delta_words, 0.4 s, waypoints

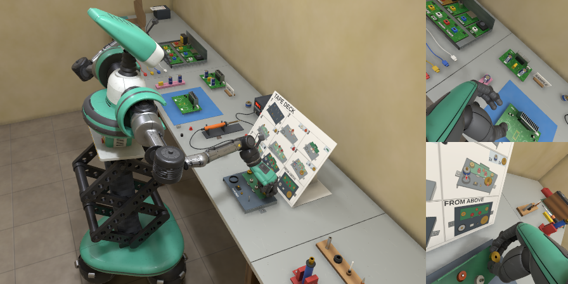R 220 1048 1098, -1 100 1, 82 1 -57, 13, tips 15 31 125, 24 58 125, 6 60 125, -10 43 56, -22 42 51. L -229 897 1925, 59 61 -53, -21 -51 -83, 32, tips 15 -24 124, 24 -70 125, 6 -70 125, -10 -40 66, -21 -39 60. Base. Camera 1096, 1 60 80, 100 -2 0

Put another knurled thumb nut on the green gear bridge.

R near 4 tipnear 1 cw 51 close 13t501515496i499495498m500493497r500499500l500500500 L right 0 close 1t500501500i500500500m500501500r500500499l500500500 B500500500
